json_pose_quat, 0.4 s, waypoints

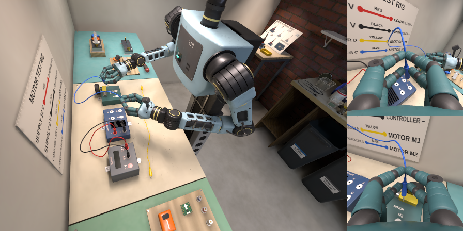R 433 -248 144, 90 32 -29, 35 -93 8, 0, tips 19 -6 130, 19 7 130, -19 10 132, -19 -13 132. L 365 24 217, 76 -65 -4, -62 -73 28, 0, tips 18 5 130, 19 -6 131, -19 -7 131, -19 14 131. Base. Camera 422 521 703, -36 -57 -74, -92 35 18
{"right": {"position": [0.433, -0.248, 0.144], "rotation": [0.077, -0.785, -0.167, -0.592], "gripper": 0.000, "thumb": [0.019, -0.006, 0.130], "index": [0.019, 0.007, 0.130], "middle": [-0.019, 0.010, 0.132], "ring": [-0.019, -0.013, 0.132]}, "left": {"position": [0.365, 0.024, 0.217], "rotation": [0.331, 0.703, -0.154, 0.609], "gripper": 0.000, "thumb": [0.018, 0.005, 0.130], "index": [0.019, -0.006, 0.131], "middle": [-0.019, -0.007, 0.131], "ring": [-0.019, 0.014, 0.131]}, "base": [0.000, 0.000, 0.000]}

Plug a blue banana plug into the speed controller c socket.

{"right": {"position": [0.388, -0.255, 0.126], "rotation": [0.057, -0.689, -0.103, -0.715], "thumb": [0.019, -0.004, 0.129], "index": [0.019, 0.003, 0.129], "middle": [-0.019, 0.003, 0.129], "ring": [-0.019, -0.005, 0.129]}, "left": {"position": [0.367, -0.027, 0.149], "rotation": [0.131, 0.696, -0.116, 0.696], "thumb": [0.018, -0.007, 0.124], "index": [0.019, 0.013, 0.120], "middle": [-0.019, 0.012, 0.120], "ring": [-0.019, -0.006, 0.121]}}
